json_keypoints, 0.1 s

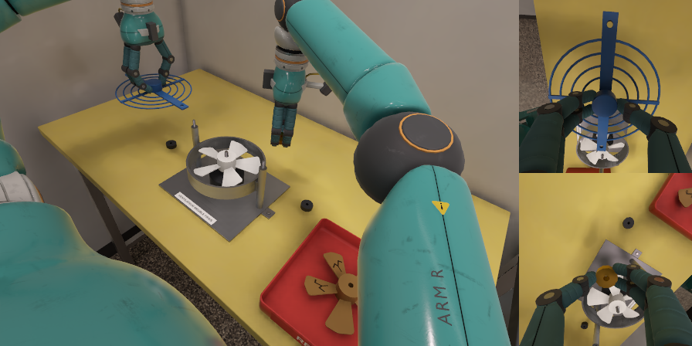R 525 165 148, 0 0 -100, -82 -57 0, 21, tips 0 -20 145, 12 18 146, -12 19 147. L 436 474 182, 1 0 -100, 100 2 1, 26, tips 0 22 145, 12 -20 146, -12 -21 146. Base. Camera 111 -101 488, 58 44 -68, 65 -76 7
{"right": {"points": [524.9, 165.5, 267.6, 541.4, 176.9, 147.5, 507.6, 153.5, 147.7], "thumb": [0.0, -19.9, 144.9], "index": [11.5, 18.0, 146.3], "middle": [-11.5, 18.5, 146.7]}, "left": {"points": [435.2, 474.8, 301.6, 459.0, 474.9, 181.8, 413.0, 474.1, 181.5], "thumb": [0.0, 22.3, 145.1], "index": [11.5, -20.4, 146.3], "middle": [-11.5, -21.2, 146.4]}, "base": [0.0, 0.0, 0.000]}

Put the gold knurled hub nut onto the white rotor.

{"right": {"points": [487.8, 203.6, 272.6, 497.5, 211.9, 152.6, 477.4, 194.6, 152.6], "thumb": [0.0, -1.4, 137.1], "index": [11.5, 4.2, 141.3], "middle": [-11.5, 2.6, 140.7]}, "left": {"points": [435.3, 474.8, 302.1, 451.9, 474.7, 182.2, 420.5, 474.2, 182.0], "thumb": [0.0, 5.0, 139.0], "index": [11.5, -5.9, 141.3], "middle": [-11.5, -5.6, 141.4]}}
